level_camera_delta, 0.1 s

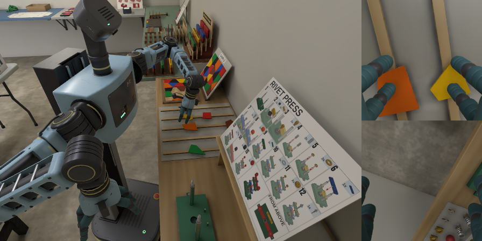R -182 518 254, -1 100 0, 87 1 50, 112, tips 19 -66 131, 19 66 131, -19 66 131, -19 -66 131. L 14 696 895, -24 97 4, 9 -2 100, 63, tips 18 40 131, 19 -39 131, -19 -40 131, -19 40 131. Base. Camera 747, 0 63 78, 100 0 0

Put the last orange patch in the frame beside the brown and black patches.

R500500500500500500500r500500500 L513506459498492500501t500500500i500500500m500500500r500500500 B500500500
